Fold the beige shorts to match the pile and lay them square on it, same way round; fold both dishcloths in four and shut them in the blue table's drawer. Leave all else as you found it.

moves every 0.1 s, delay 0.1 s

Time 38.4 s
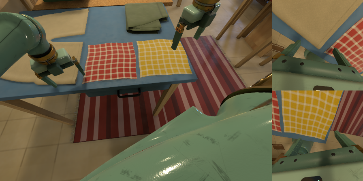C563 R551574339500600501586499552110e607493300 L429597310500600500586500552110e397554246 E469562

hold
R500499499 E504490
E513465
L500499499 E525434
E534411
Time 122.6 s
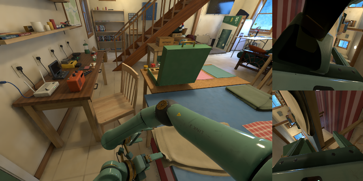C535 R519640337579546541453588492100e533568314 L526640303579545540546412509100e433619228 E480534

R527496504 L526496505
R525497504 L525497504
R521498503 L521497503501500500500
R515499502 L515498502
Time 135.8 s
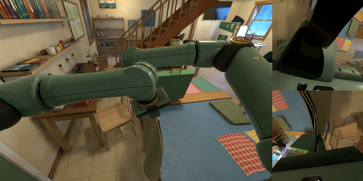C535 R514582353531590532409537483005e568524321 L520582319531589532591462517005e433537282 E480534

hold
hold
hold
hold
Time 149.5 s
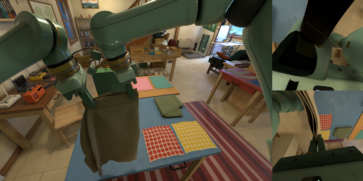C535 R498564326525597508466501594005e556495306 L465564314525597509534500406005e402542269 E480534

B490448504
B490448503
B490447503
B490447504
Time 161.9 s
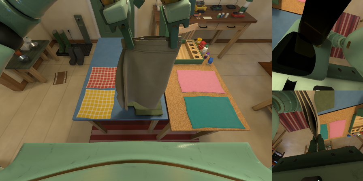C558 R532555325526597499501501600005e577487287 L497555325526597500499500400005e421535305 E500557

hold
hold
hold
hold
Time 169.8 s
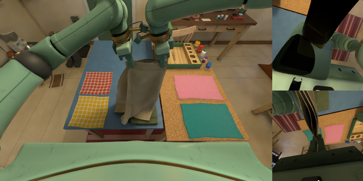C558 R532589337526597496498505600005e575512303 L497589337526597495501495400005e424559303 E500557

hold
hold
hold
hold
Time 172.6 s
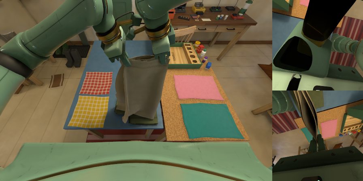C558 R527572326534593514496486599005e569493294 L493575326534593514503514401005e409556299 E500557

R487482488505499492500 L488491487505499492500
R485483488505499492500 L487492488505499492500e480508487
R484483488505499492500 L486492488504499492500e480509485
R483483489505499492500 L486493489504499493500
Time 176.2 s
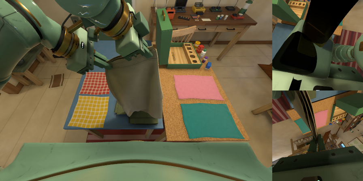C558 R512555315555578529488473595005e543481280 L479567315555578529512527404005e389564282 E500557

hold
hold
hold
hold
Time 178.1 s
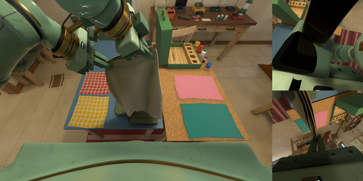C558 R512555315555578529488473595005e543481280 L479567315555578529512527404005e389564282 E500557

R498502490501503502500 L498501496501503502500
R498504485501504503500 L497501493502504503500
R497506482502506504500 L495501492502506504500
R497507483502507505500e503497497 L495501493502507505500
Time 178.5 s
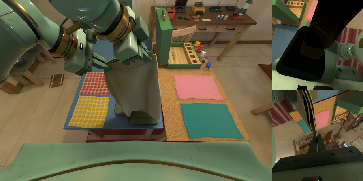C558 R510557310554580527496470595005e542479278 L477568313553580527504530405005e388563282 E500557

R497507486501507505500e506501504 L496502494501507505500
R499510492500507505500e506503505 L498504497500506505500
R500513497499506504500e504503505 L499506500499506504500
R500515501498504503500 L500511503498505503500
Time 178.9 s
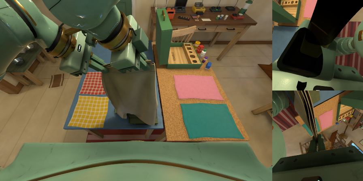C558 R510560306550583523506470595005e544480280 L476568311550583523494530405005e388561283 E500557

R499517504497503503500 L500516506497503503500
R500517507496502502500 L500518509496502502500
R502516510495501502500 L501517511496501502500
R503515512496501502500 L503514512496501502500
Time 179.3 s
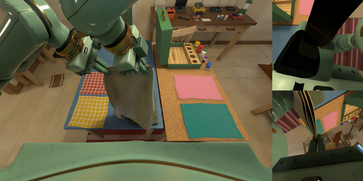C558 R510568309548586515511477597005e545487287 L476576315548587515488523403005e391564284 E500557

R504514513496501502500 L504512513496501501500e511504508
R504512513496501501500 L504512514496501501500e512505508
R505512514497501501500 L504512514497500501500
R505512515498501501500 L504511514497500501500
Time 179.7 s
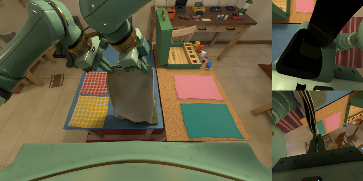C558 R512574315547588509513483598005e547492292 L478581321546588509487517402005e396567286 E500557

R505512514497501501500 L505512513497501501500
R505512513497500502500 L506512513498500502500
R505513513498499502500 L505512513499499502500
R506513513499499502500 L505512512499499502500
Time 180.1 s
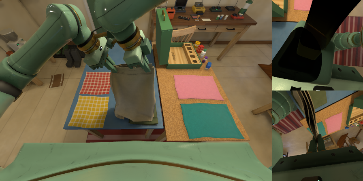C558 R514579321545589505514488598005e550498296 L480586328544590505486513402005e400569289 E500557

R506513513499499502500 L505512511499499502500
R506514513499498502500 L506511512499498502500
R506514513499498502500 L506511512
R506513513499499502500 L506512511499499501500
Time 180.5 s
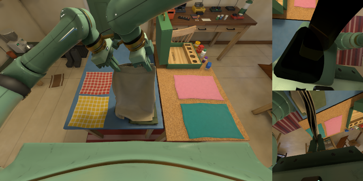C558 R517585328542591504512490599005e553504300 L483591333542591504488510401005e405570291 E500557

R506513512 L506512511499499502500
R507513512499499501500 L506511511499499502500
R507513513499499502500e511514507 L506511511
R507514513499499502500e514519508 L506512511499499501500
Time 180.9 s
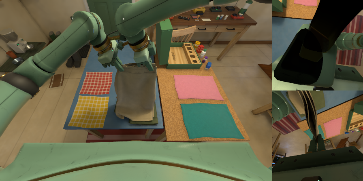C558 R519591334540592503511492599005e557511303 L485596338540592503489508401005e410572293 E500557

R507514512500499502500 L506511510499498502500
R505511509500499501500 L505509508
R503507506 L504506505
R501504503500499500500 L501504502
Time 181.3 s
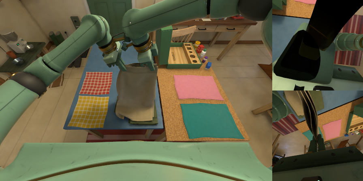C558 R522595338538592503510493599005e559517305 L487600342538593503490507401005e414572295 E500557

hold
hold
hold
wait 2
L500500499499500500500
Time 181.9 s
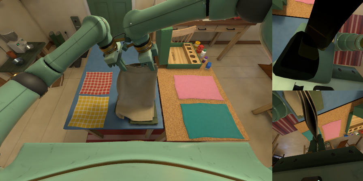C558 R522595338538592503509493599005e559517305 L487600342538592503490507401005e415573295 E500557

hold
hold
L500501500
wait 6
R502501502499500501500 L502501502500500501500
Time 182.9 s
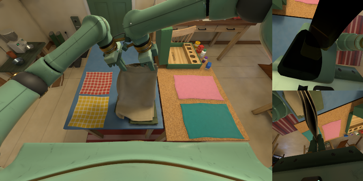C558 R522595338538592503509493599005e559517305 L487600342538593502490507401005e415572295 E500557

R503503506 L503502505500499501500
R505504510500499502500 L505502508500498501500
R506505513500498502500 L505503511500498502500
R506506514500498502500 L505503512500498502500e514496507
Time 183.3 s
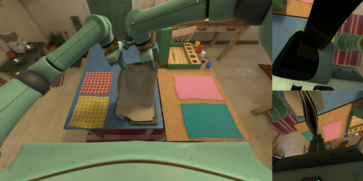C558 R523596342536593503508494599005e561520306 L489601345536593503492506401005e419571297 E500557

R506506514500498502500 L505503511500498502500
R506506514500498502500 L506504511500498502500
R505506514500498502500 L505504512500498502500
R505506514500498502500 L505504512500498502500
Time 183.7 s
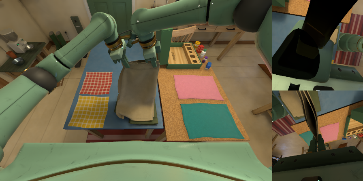C558 R526599348534594503506495600005e563524307 L491602350533594503495505400005e425570299 E500557

R505507514500498503500 L505504511500498502500
R505508514500498503500 L505505511501498502500
R505508513501497502500 L505505511501498502500
R504508513 L504506512501498502500
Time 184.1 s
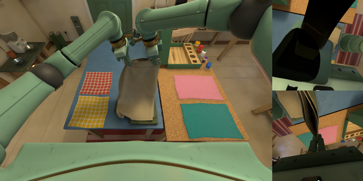C558 R528602355530595504503495600005e564528308 L493604356530595504497505400005e430569301 E500557

R504509513502498502500 L504506512502498502500
R504509513502498502500 L504507511502498502500
R505509513502498502500 L504507510502497502500
R502508510502498502500 L503505508
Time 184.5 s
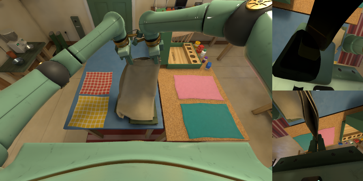C558 R530606361527596507500493600005e564533308 L495607361527596507500507400005e436567302 E500557

R501506507 L502504506501499501500
hold
R500501500 L500501500
R501500499500499500500
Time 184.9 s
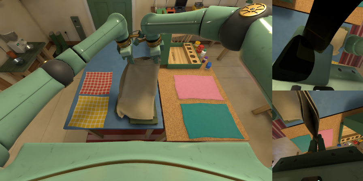C558 R531608364526596508499492600005e564535308 L496608363526596508501508400005e438567302 E500557

L500501500500499500500
hold
hold
L500500499
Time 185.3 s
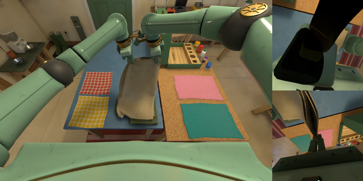C558 R531607364526596509498492600005e564535308 L496608363525596508502508400005e438567302 E500557

hold
hold
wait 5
R500501502 L500500502
R500500505 L500500505501500500500
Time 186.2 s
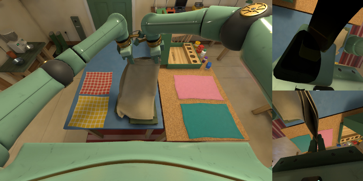C558 R531608364526596508498492600005e564535308 L496608364525596508502508400005e438567302 E500557

R500500508501500500500 L501500508
R501500509 L501500509
R501500510 L502500510
R500500511 L501500511501500500500
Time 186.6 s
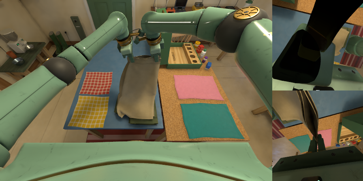C558 R531607368526596509498491600005e561537308 L496608368525596509502509400005e442564303 E500557

R500500511501500500500 L501500511
R500500510 L501500510501499500500
R501500507 L501499508
R501500505501499500500 L500500505501500500500
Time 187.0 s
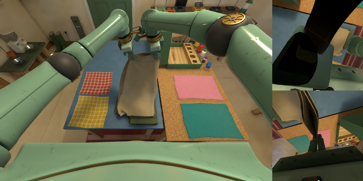C558 R532607372526596509498491600005e556539308 L497608372525596510502509400005e446561304 E500557

L500500502
hold
hold
hold
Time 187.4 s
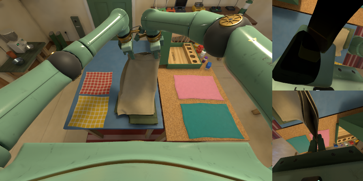C558 R532607373526596510498490599005e556540308 L497607373525596510501510401005e447561304 E500557

hold
hold
hold
hold
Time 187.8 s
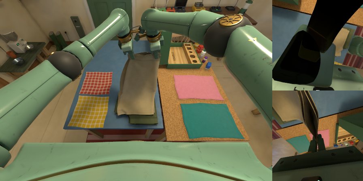C558 R532607373526596510498490599005e556539308 L497607373525596510501510401005e447561304 E500557

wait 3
R500504497501500500500 L500503497501499500500
R499507493503500500500 L500507493502499500500
R499511488503500500500 L500512489503500500500
R500514485503500501500e516491501 L499514485503500500500
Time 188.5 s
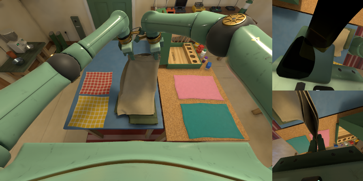C558 R532609371526596513498487599005e560539308 L497609371525596513502512401005e442565303 E500557

R499516484503500501500 L499516484503500500500
R500516484503500500500 L500516484503500499500
R500516485505500500500 L500517485505500500500
R500516486507500500500 L499517486507500500500
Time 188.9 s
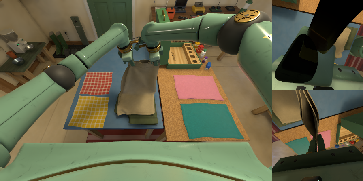C558 R532616365526595518498482598005e566537308 L497616364525595518502518402005e435574299 E500557

R500516486507500501500 L499516486508500500500
R499516486507500501500 L500516486508501500500
R499516486507500500500 L501516486507501500500
R500517486507500500500 L500516486507500500500
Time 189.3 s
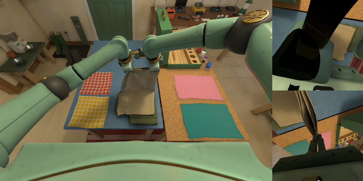C558 R531623359525593528498471596005e570537308 L496623358525592529501529404005e428581294 E500557

R500517487507500500500 L499516486507500500500
R500516487507500500500e508510499 L500516486507500499500
R500516486507500500500 L500517487507500500500
R500516486507500500500 L500517486507500500500
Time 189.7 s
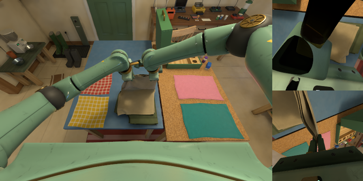C558 R531630353525589538499461592005e572542308 L496630352525589538502539408005e424588288 E500557

R500516486507500500500e503511499 L500516486507500500500
R499516486507500500500e508518497 L500516486508500500500
R499516486508500500500 L500516487508500500500
R500516486509500500500e504516497 L500516487508500500500
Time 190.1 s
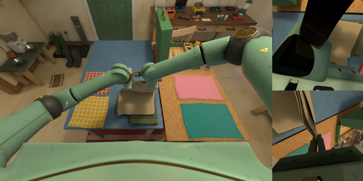C558 R531637347525585547499452588005e574549307 L496637347525584548501549413005e421593281 E500557

R500516486508500500500e505519496 L500516486508500500500
R500516487508500500500e504520495 L499516486508500500500
R500516487508499500500e504521494 L500516486508500500500
R500516486508500500500e506524492 L500515486508499500500
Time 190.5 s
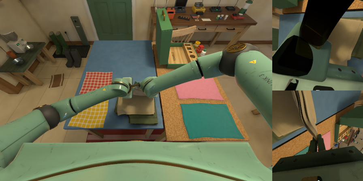C558 R531643341525578557499441581005e575559304 L496644341525578557501559419005e418599274 E500557

R500516486508500500500 L500515486508500500500
R500515486508500500500 L500515486507500500500
R499512489506500500500 L500513489506500500500
R499509492504500500500e502512494 L500509492505500500500
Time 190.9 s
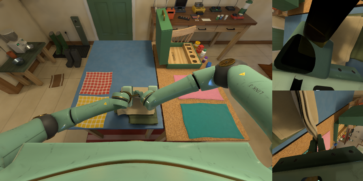C558 R531649335525571566499433574005e574568301 L496650335525572565501567426005e418603267 E500557

R500506496 L500505496
hold
R500501500501500500500
hold
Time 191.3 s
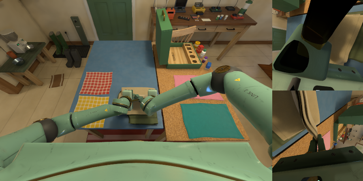C558 R531651334525570567499431572005e575571300 L496652333524570567501569428005e418603266 E500557

hold
L500501499
hold
hold
R501502501
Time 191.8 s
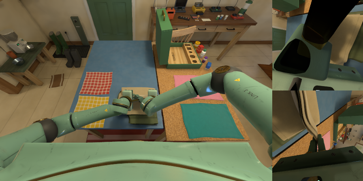C558 R531651334525570567499431572005e575571300 L496652333525570567501569428005e418603266 E500557

hold
R500501500
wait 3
R500501501 L500501501
R500501502 L500501502 B499500500
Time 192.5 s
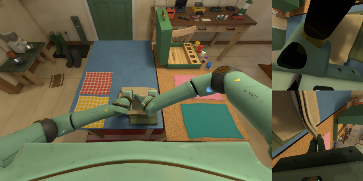C558 R531651334525570567499431572005e575571300 L496652333524570567501569428005e418603266 E500557

R500501503 L500501503 B497500500
R500501504 L500500504 B495500500
R500500505 L500500505 B494500500
R500500507 L501501507 B493500500
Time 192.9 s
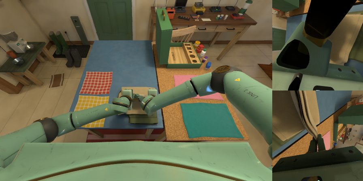C558 R531652336525570567499431572005e575570300 L496652335525570567501569428005e418603267 E500557

R501501509 L501501509 B491500500
R501501510 L500500510 B490501500
R500501510 L500500511 B489501500
R499501512 L500501512 B487500500
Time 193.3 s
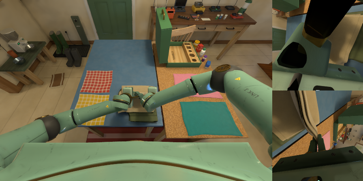C558 R531651340525570567499431572005e574570300 L496652339524570567501569428005e419602269 E500557

R500501513 L500501513 B486500500
R501501514 L501501514 B486501500
R501501515 L501501515 B485501500
R500500516 L500500515 B484500500
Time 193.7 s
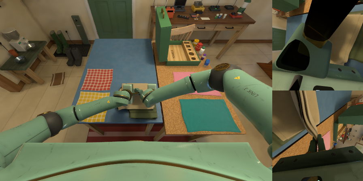C558 R531652346525570567499431572005e573569300 L496652345524570567501569428005e422600272 E500557

R500500515 L500501515 B484500500
R501500515e496493504 L501500515 B484501500
R500501516 L501501516 B484501500
R499501516 L500501516 B484500500
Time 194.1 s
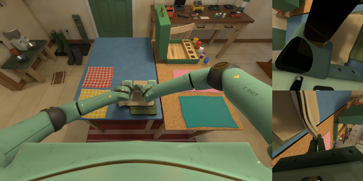C558 R531651353525569568499431572005e571568301 L496652352524570567501569428005e424598276 E500557

R500501516 L500501516 B484500500
R501500515 L501500515 B484501500
R500500514 L501500514 B485501500
R500501514 L499501514 B486500500
